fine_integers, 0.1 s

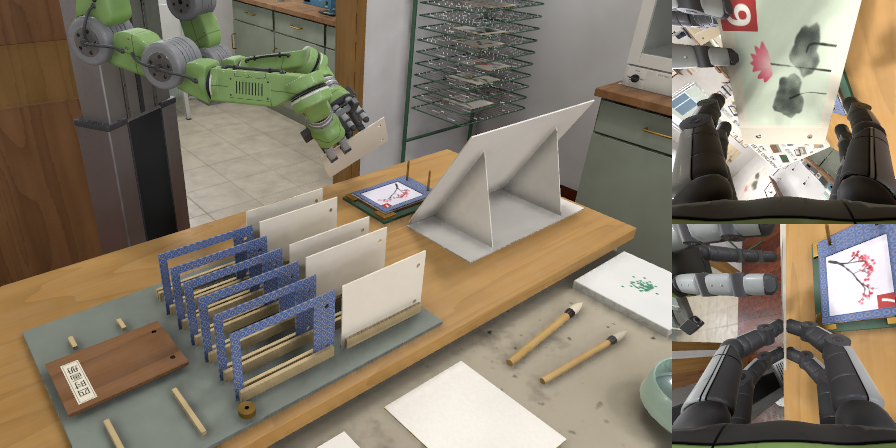R 490 -2 142, -6 69 -72, 76 -44 -48, 0, tips 18 -5 146, 18 8 146, -18 7 145, -18 -6 146. L 523 93 147, 75 -41 -52, -10 70 -71, 126, tips 18 74 147, 18 -74 147, -18 -74 147, -18 74 147. Base. Camera 979 -1184 651, -33 81 -49, 92 39 2
48968,-248,14211,-21750,-10308,-3397,0,1846,-525,14618,1842,783,14580,-1842,738,14542,-1842,-572,14556,52304,9346,14743,-5198,21819,-8506,12610,1845,7376,14673,1842,-7420,14681,-1842,-7408,14671,-1842,7359,14665,0,0,0

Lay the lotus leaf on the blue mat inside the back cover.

49030,-270,14195,-21740,-10308,-3401,7,1845,1022,13805,1842,-1456,13342,-1842,-1527,13321,-1842,1475,13412,53439,8658,13644,-5208,21844,-8754,12610,1845,7363,14671,1842,-7376,14679,-1842,-7399,14677,-1842,7389,14654,-2,-8,-2
